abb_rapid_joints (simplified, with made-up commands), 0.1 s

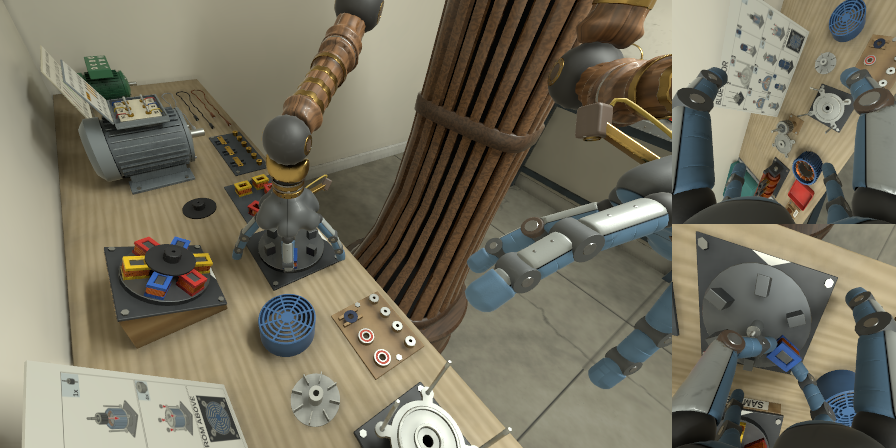R joints -12 19 -22 57 8 -75 -21, 596 10 45, 0 0 -100, 62 79 0, 35, tips 0 -28 178, 116 0 177, 0 27 178, -115 0 177. L joints 15 4 20 112 28 -88 26, 634 455 355, 61 -17 -77, -50 -84 -20, 195, tips 0 110 179, 110 0 179, 0 -110 179, -110 0 179. Torso joints 706. Base. Camera 877 418 590, -53 -52 -67, -75 66 8
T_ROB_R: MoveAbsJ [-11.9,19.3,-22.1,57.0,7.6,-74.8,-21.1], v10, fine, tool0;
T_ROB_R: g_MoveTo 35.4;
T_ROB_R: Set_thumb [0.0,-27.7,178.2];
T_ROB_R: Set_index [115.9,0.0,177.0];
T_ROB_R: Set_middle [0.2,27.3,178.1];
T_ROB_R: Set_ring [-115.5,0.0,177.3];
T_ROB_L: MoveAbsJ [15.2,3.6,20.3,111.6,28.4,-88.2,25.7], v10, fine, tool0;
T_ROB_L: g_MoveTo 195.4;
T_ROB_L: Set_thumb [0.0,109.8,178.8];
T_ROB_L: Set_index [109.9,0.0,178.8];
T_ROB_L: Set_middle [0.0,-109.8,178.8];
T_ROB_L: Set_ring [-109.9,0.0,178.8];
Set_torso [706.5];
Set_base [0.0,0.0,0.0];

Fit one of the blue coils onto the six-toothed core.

T_ROB_R: MoveAbsJ [-11.8,19.0,-22.1,57.9,7.4,-75.4,-21.1], v40, fine, tool0;
T_ROB_R: g_MoveTo 36.9;
T_ROB_R: Set_thumb [0.0,-29.0,178.0];
T_ROB_R: Set_index [116.7,0.0,177.0];
T_ROB_R: Set_middle [0.2,27.9,177.9];
T_ROB_R: Set_ring [-115.1,0.0,177.5];
Set_base [0.2,0.2,0.0];
